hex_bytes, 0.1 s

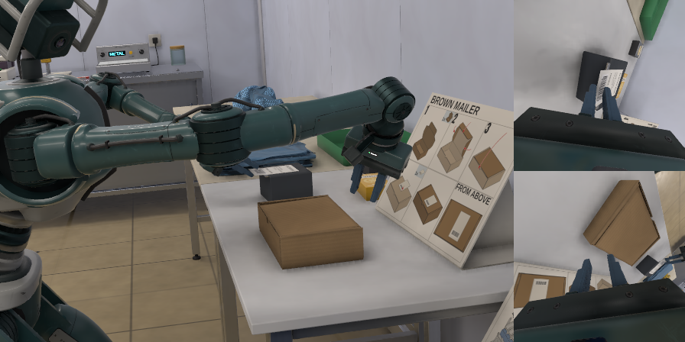R 177 358 1306, -17 86 48, -85 -37 38, 30. L -43 416 1792, 76 58 28, 57 -81 14, 13. Base. Camera 1302, -2 23 97, 100 7 0

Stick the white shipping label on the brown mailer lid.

8188127FD7D58626CCBAA800800800800800800FFF800800800
